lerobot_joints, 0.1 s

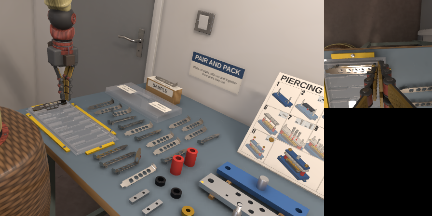R joints -35 9 37 106 -3 26 127, 416 266 44, 4 0 -100, 100 2 4, 0. Torso joints 243. Base. Camera -69 -593 485, 70 57 -42, 68 -72 16
{"j1.pos": -35.3, "j2.pos": 8.8, "j3.pos": 37.5, "j4.pos": 105.8, "j5.pos": -2.8, "j6.pos": 25.8, "j7.pos": 126.6, "grip.pos": 0, "t1.pos": 243.4, "forward.pos": 0.0, "left.pos": 0.0, "turn_left.pos": 0.0}

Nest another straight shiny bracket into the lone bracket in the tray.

{"j1.pos": -35.3, "j2.pos": 9.0, "j3.pos": 38.0, "j4.pos": 106.0, "j5.pos": -2.7, "j6.pos": 24.4, "j7.pos": 126.6, "grip.pos": 0, "t1.pos": 243.5, "forward.pos": 0.1, "left.pos": 0.1, "turn_left.pos": 0.0}
